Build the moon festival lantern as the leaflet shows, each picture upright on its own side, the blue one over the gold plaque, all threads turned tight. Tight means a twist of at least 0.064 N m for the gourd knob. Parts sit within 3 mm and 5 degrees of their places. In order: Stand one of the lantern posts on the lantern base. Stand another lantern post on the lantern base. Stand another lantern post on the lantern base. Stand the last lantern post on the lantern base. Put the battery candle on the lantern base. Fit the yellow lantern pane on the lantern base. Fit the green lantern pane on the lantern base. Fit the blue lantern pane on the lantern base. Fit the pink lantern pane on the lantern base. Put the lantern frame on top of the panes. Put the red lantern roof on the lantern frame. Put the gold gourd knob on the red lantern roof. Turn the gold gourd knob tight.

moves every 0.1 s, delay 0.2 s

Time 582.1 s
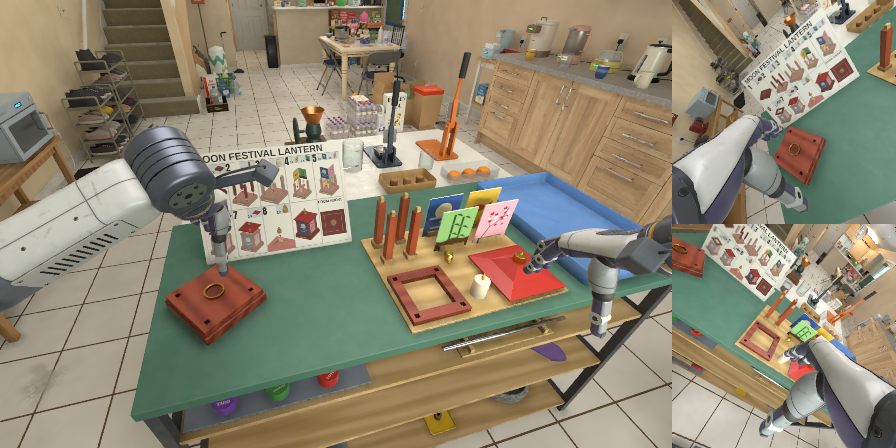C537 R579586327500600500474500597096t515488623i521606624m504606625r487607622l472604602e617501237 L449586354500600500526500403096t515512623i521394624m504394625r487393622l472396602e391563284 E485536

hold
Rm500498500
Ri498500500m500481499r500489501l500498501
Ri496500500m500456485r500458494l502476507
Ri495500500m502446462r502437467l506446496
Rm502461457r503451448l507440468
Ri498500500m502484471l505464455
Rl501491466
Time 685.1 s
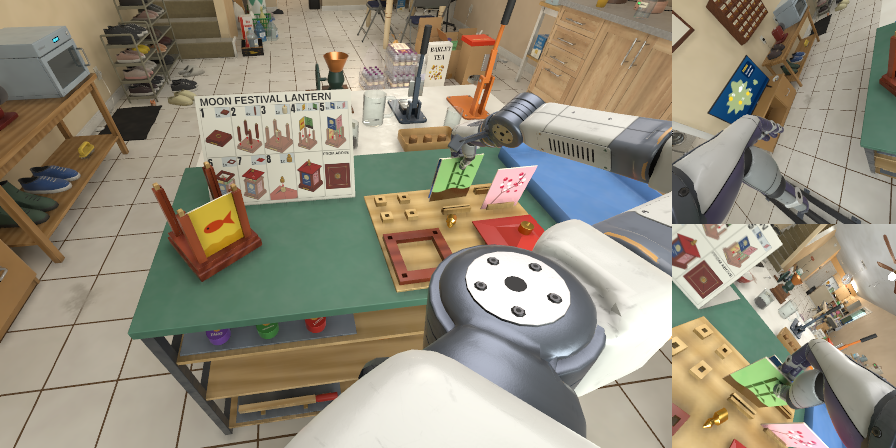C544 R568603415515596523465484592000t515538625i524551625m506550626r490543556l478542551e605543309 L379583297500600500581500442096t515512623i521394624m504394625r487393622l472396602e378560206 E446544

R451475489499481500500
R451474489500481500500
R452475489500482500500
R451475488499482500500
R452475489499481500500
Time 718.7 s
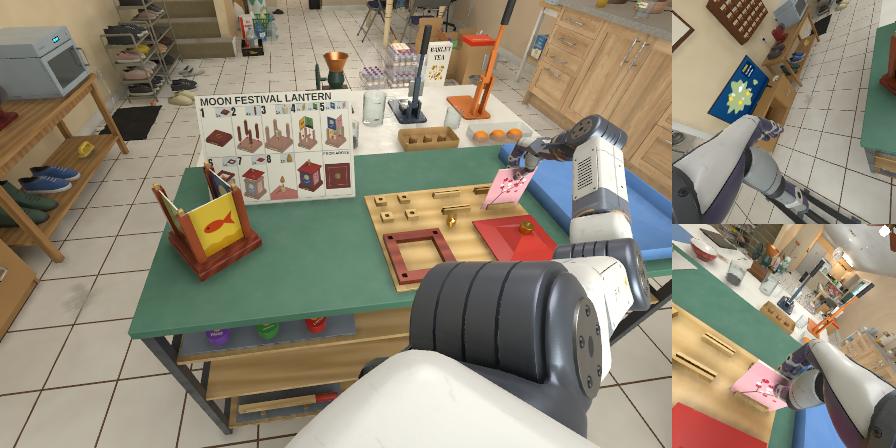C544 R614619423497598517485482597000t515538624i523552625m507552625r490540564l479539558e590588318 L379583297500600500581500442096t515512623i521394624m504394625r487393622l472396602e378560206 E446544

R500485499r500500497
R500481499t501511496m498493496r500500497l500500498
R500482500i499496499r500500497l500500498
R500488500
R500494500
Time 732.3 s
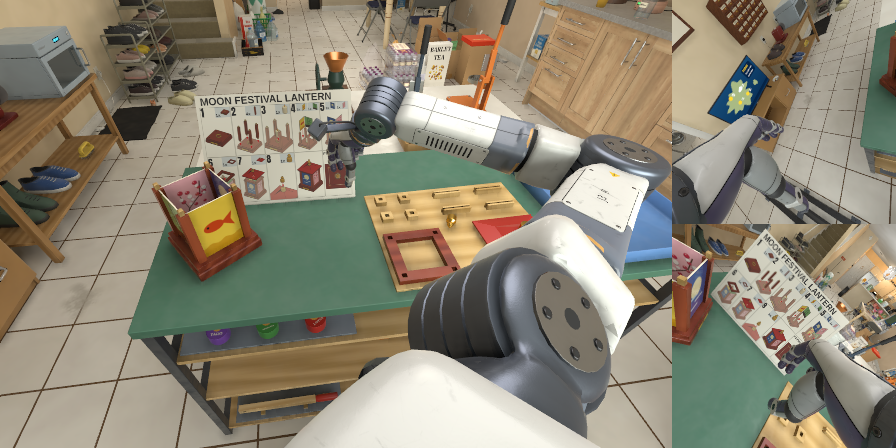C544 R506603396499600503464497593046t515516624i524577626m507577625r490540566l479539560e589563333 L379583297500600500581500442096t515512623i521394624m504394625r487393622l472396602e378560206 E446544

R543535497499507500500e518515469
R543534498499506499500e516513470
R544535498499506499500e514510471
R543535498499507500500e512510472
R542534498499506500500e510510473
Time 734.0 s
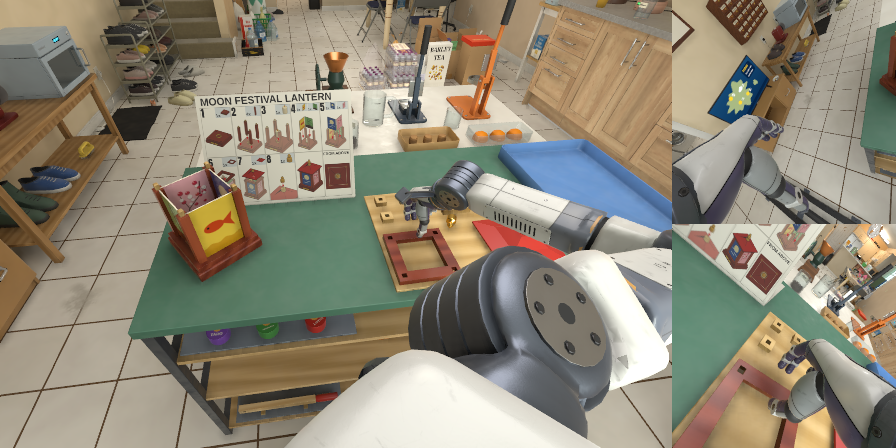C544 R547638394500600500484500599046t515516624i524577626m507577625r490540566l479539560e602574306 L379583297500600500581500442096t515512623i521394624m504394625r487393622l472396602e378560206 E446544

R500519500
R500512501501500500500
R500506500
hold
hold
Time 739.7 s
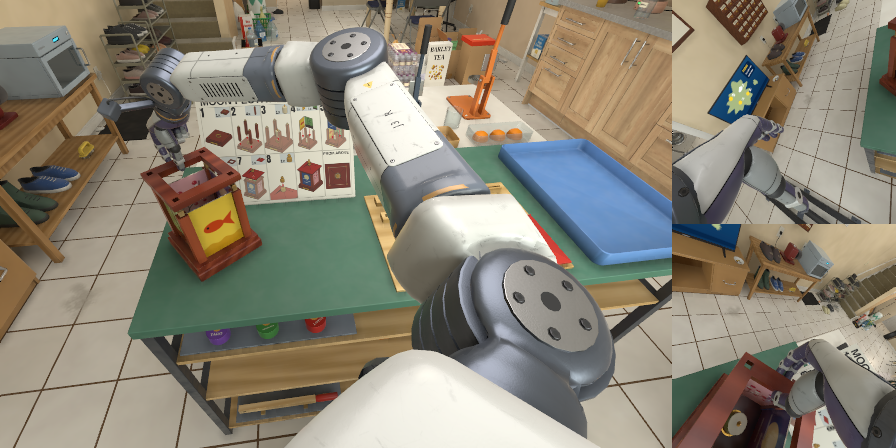C544 R409596402502600497430503571021t515527624i523563626m505563625r490543556l478542551e503536358 L379583297500600500581500442096t515512623i521394624m504394625r487393622l472396602e378560206 E446544

hold
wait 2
R500501500
R500502500499501500500
R501503500
R501504500499501500500
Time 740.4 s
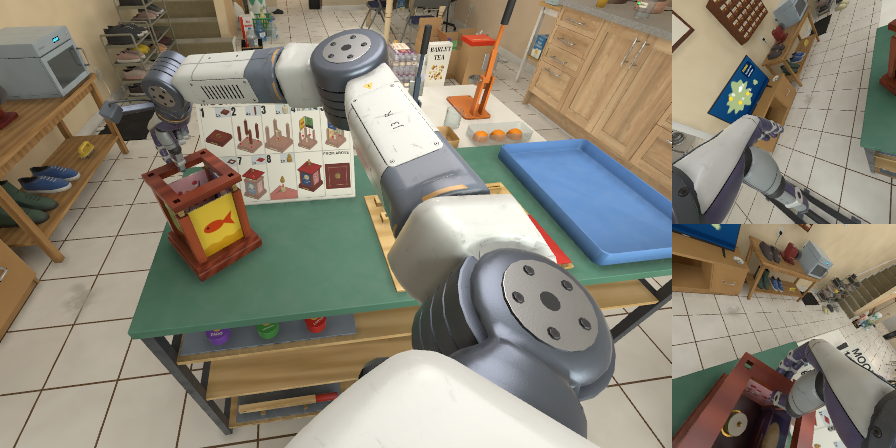C544 R409597402502600497430503572021t514527624i523563626m505563625r490543556l478542551e503537358 L379583297500600500581500442096t515512623i521394624m504394625r487393622l472396602e378560206 E446544

R501505500
R500506500
R500507500
R500508500
R500507500
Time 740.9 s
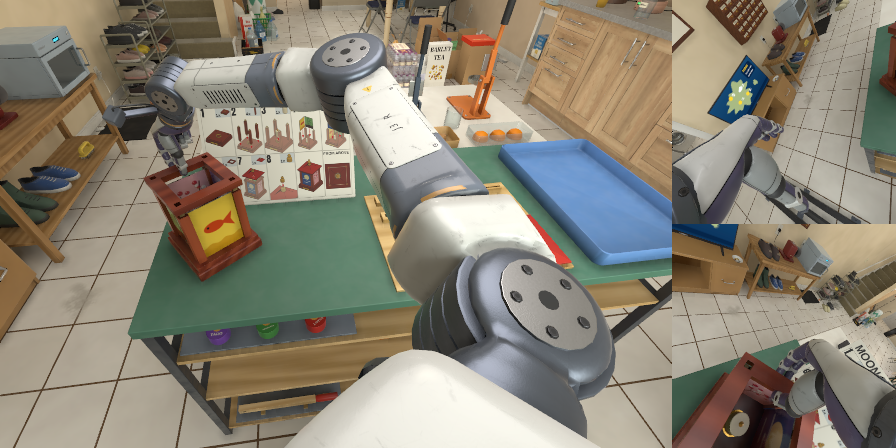C544 R409600402501600496431504572021t514527624i523563626m505563625r490543556l478542551e503538358 L379583297500600500581500442096t515512623i521394624m504394625r487393622l472396602e378560206 E446544

R500505500
hold
hold
hold
Rt502526491m500490496
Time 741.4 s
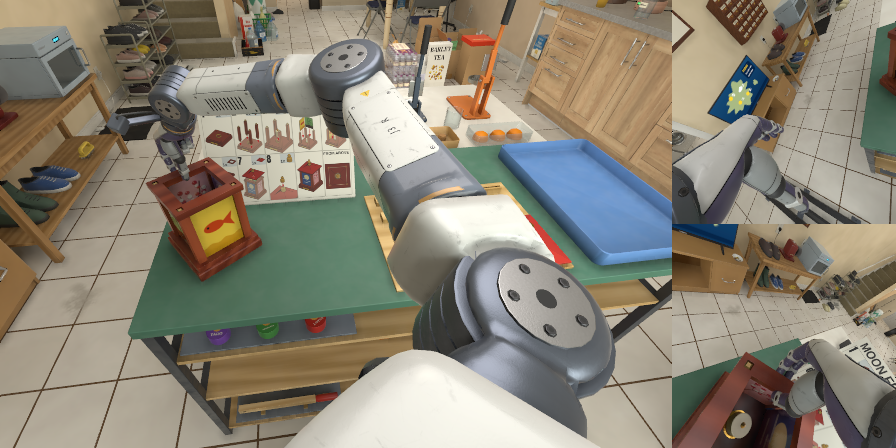C544 R409602402501600496431504572021t514527624i523563626m506563625r490543556l478542551e503539358 L379583297500600500581500442096t515512623i521394624m504394625r487393622l472396602e378560206 E446544

Rt501520494i499490497m500492497
Rt500507498i500497499m500497499
Rt500499500i500501500m500501500
R500501500t500497500i500503500m500503500
Rt500496500i500505500m500505500
Rt501491500i500512500m500511500r500498504l500498504
Rt501494500i500509500m500509500r500499503l500499503
Rt500497500m500505500r500498506l501498505
Rt500501500r500500504l500500503
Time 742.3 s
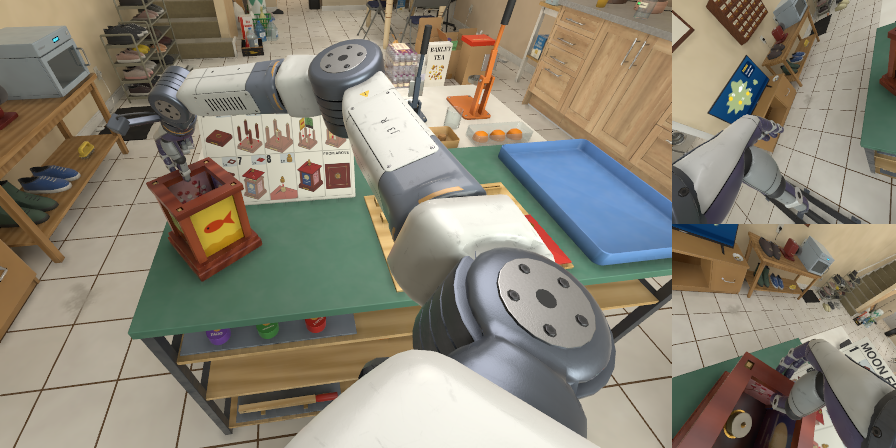C544 R409603402502600496431504572038t515519625i524572626m506572625r490542558l478541553e502539358 L379583297500600500581500442096t515512623i521394624m504394625r487393622l472396602e378560206 E446544

Rr500500504l500500503
R500498500t500495500i500505500m501505500r500500502l500500502
R500488500m501506500r500500502e501492499
R501477500r500500502l501500501e504486498
R508473499l501500501
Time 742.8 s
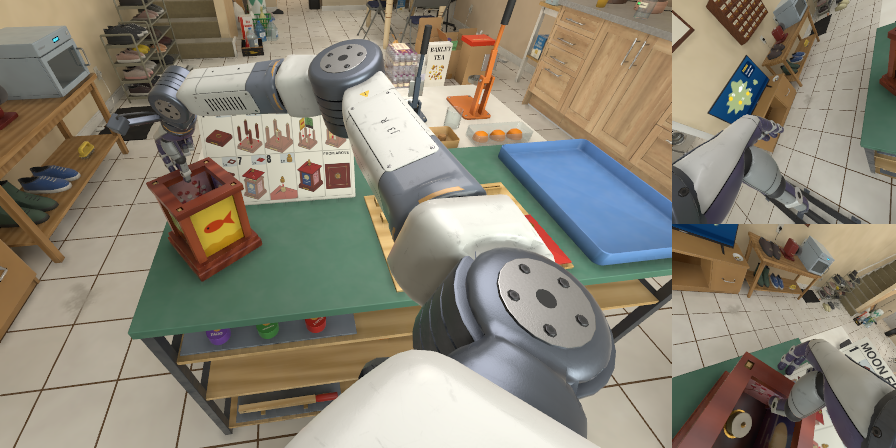C544 R409601402502600496431504572049t515515625i524579626m507579625r490541564l478540558e503538358 L379583297500600500581500442096t515512623i521394624m504394625r487393622l472396602e378560206 E446544

R518477498r500499501
R532486498l500499501
R545495498500499500500
R553500498
R556501497500499500500e559502501
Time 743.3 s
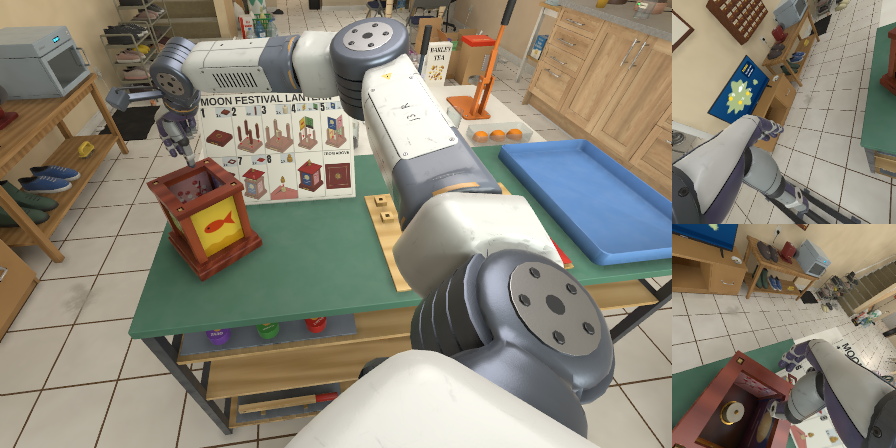C544 R420591402502600497431503572052t515513625i524580626m507581625r490540566l479539559e518533360 L379583297500600500581500442096t515512623i521394624m504394625r487393622l472396602e378560206 E446544

R556500496500498500500e558506498
R554500496e554510495
R555500497500499500500e555514491
R556500497500499500500e555517487
R556500497500498500500
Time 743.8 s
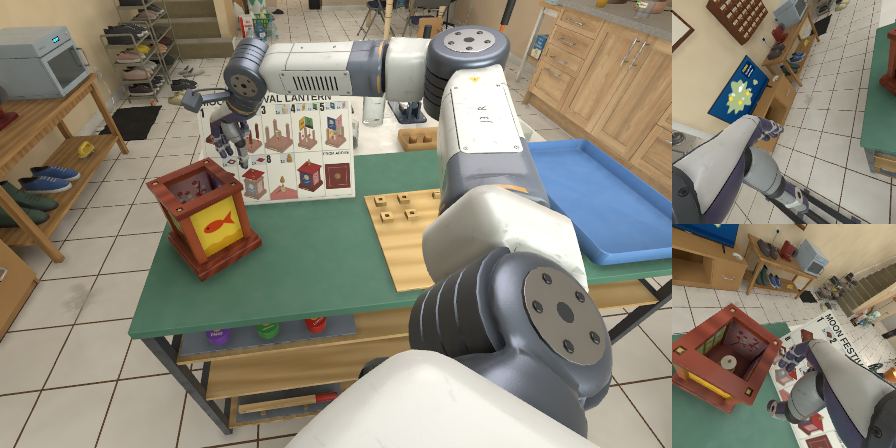C544 R449592400501600498429502571052t515513625i524580626m507581625r490540566l478539560e548538358 L379583297500600500581500442096t515512623i521394624m504394625r487393622l472396602e378560206 E446544

R556500496
R555500496499499499500
R555500497500499499500
R555501497500498500500
R555501497e534530471
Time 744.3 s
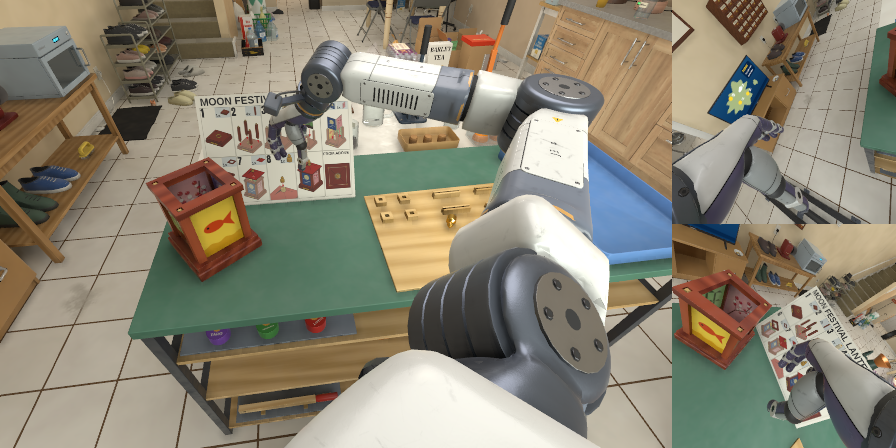C544 R479591398501600498428502569052t515513625i524580626m507581625r490540566l478539560e574551347 L379583297500600500581500442096t515512623i521394624m504394625r487393622l472396602e378560206 E446544

R555500497e528531471
R554500497500499499500
R555500497500498499500
R555500496
R556500496500499500500e516522470
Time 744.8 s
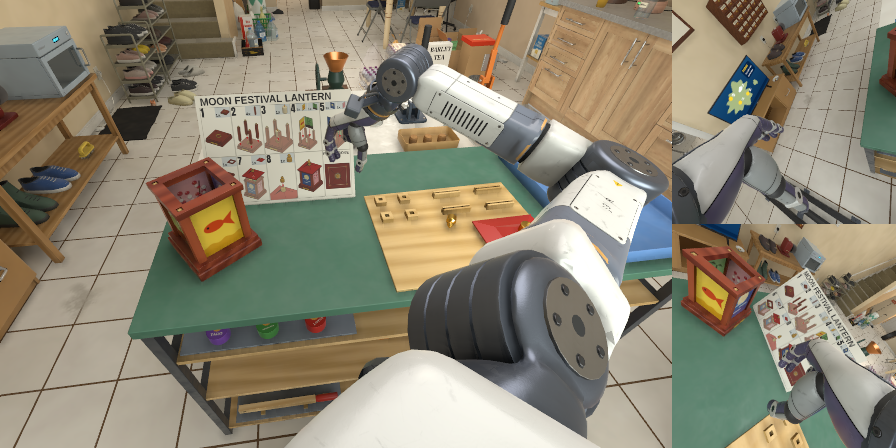C544 R512591396501600499426501567052t515513625i524580626m507581625r490540566l478539560e590566330 L379583297500600500581500442096t515512623i521394624m504394625r487393622l472396602e378560206 E446544

R556500497500498500500e513520472
R555500497e511515475
R555501497e509512477
R555500497500499499500e508509479
R555500497500498500500e506508482
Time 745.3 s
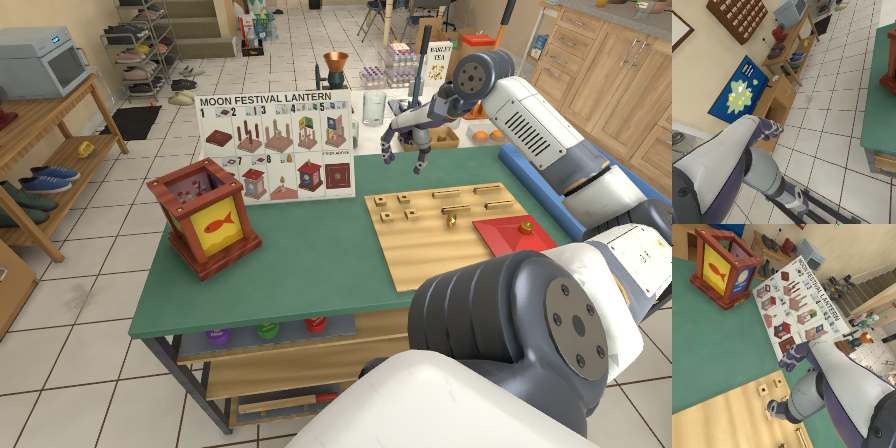C544 R539591394500600499424501565052t515513625i524580626m507581625r490540566l478539560e597576315 L379583297500600500581500442096t515512623i521394624m504394625r487393622l472396602e378560206 E446544

R555502496
R555505497500499500500
R554514497500499499500
R552523497500499499500e502507488
R550529497500499499500
